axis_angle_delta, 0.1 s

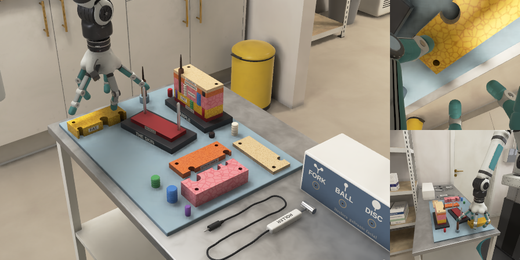R 511 -42 63, 0 0 -100, 34 94 0, 86, tips 0 -51 147, 112 -37 129, 30 41 146, -30 41 146, -113 -37 129. Base. Camera -431 -963 793, 70 46 -54, 55 -84 0

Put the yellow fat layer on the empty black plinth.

position: -0.2 -0.1 0.2; gripper: 8.6; thumb: 0.0 0.0 0.0; index: 0.0 0.0 0.0; middle: 0.0 0.0 0.0; ring: 0.0 0.0 0.0; little: 0.0 0.0 0.0
